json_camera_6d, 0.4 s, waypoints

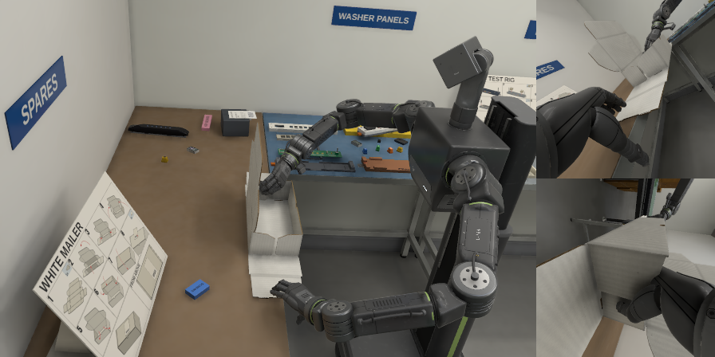R -19 39 1630, -84 50 21, 9 51 -85, 0, tips 14 35 102, 18 46 103, 7 45 102, -10 64 102, -23 65 91. L 56 315 1230, -35 52 78, 47 82 -34, 79, tips 12 7 104, 18 -85 105, 3 -85 106, -11 -86 102, -23 -84 88. Base. Camera 1709, 8 -86 -51
{"right": {"position": [-0.019, 0.039, 1.630], "rotation": [0.532, 0.700, 0.477, 0.089, 0.514, -0.853], "gripper": 0.000, "thumb": [0.014, 0.035, 0.102], "index": [0.018, 0.046, 0.103], "middle": [0.007, 0.045, 0.102], "ring": [-0.010, 0.064, 0.102], "little": [-0.023, 0.065, 0.091]}, "left": {"position": [0.056, 0.315, 1.230], "rotation": [0.812, -0.250, 0.528, 0.470, 0.816, -0.336], "gripper": 0.079, "thumb": [0.012, 0.007, 0.104], "index": [0.018, -0.085, 0.105], "middle": [0.003, -0.085, 0.106], "ring": [-0.011, -0.086, 0.102], "little": [-0.023, -0.084, 0.088]}, "base": [0.000, 0.000, 0.000]}

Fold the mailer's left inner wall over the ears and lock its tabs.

{"right": {"position": [-0.020, 0.044, 1.635], "rotation": [0.527, 0.703, 0.477, 0.085, 0.515, -0.853], "gripper": 0.000, "thumb": [0.021, 0.054, 0.092], "index": [0.018, 0.041, 0.101], "middle": [0.005, 0.033, 0.095], "ring": [-0.010, 0.064, 0.102], "little": [-0.023, 0.066, 0.092]}, "left": {"position": [0.097, 0.379, 1.232], "rotation": [0.775, -0.136, 0.618, 0.364, 0.894, -0.260], "gripper": 0.079, "thumb": [0.012, 0.007, 0.104], "index": [0.018, -0.085, 0.105], "middle": [0.003, -0.085, 0.106], "ring": [-0.011, -0.086, 0.102], "little": [-0.024, -0.085, 0.087]}, "base": [0.000, 0.000, 0.000]}
